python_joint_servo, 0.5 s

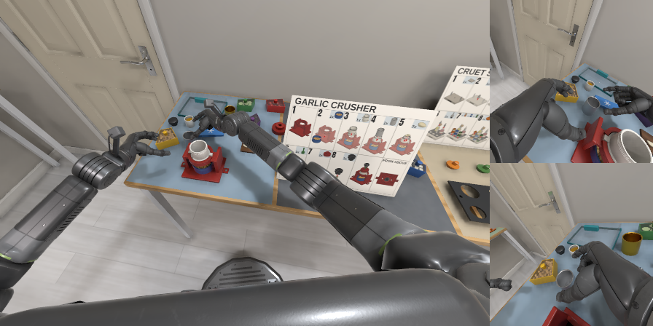R joints 51 -1 -48 55 48 -33 52, 622 148 100, 0 81 -58, 100 -1 0, 57, tips 15 -3 125, 15 96 126, 6 44 75, -10 41 66, -21 39 60. L joints 15 53 -25 114 26 -44 97, 517 252 125, 45 -64 -62, -82 -57 0, 82, tips 15 2 124, 24 -95 125, 6 -95 125, -10 -40 66, -22 -39 60. Torso joints 375. Base. Head -5 53. Camera 66 -4 598, 59 -5 -81, -9 -100 0
right.servo_j([0.885, -0.023, -0.841, 0.963, 0.835, -0.568, 0.901])
right.gripper.move(0.057)
right.move_thumb(0.015, -0.003, 0.125)
right.move_index(0.015, 0.096, 0.126)
right.move_middle(0.006, 0.044, 0.075)
right.move_ring(-0.010, 0.041, 0.066)
right.move_little(-0.021, 0.039, 0.060)
left.servo_j([0.254, 0.920, -0.430, 1.987, 0.448, -0.768, 1.699])
left.gripper.move(0.082)
left.move_thumb(0.015, 0.002, 0.124)
left.move_index(0.024, -0.095, 0.125)
left.move_middle(0.006, -0.095, 0.125)
left.move_ring(-0.010, -0.040, 0.066)
left.move_little(-0.022, -0.039, 0.060)
torso.move(0.375)
base.move(0.000, 0.000, 0.000)
head.move(-0.087, 0.933)

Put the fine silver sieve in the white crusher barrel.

right.servo_j([0.940, -0.043, -1.008, 0.835, 0.947, -0.432, 0.922])
right.gripper.move(0.050)
right.move_thumb(0.015, 0.003, 0.125)
right.move_index(0.015, 0.091, 0.126)
right.move_middle(0.006, 0.044, 0.074)
right.move_little(-0.021, 0.040, 0.060)
left.servo_j([0.253, 0.919, -0.430, 1.986, 0.447, -0.767, 1.699])
left.move_middle(0.006, -0.096, 0.125)
left.move_little(-0.021, -0.039, 0.060)
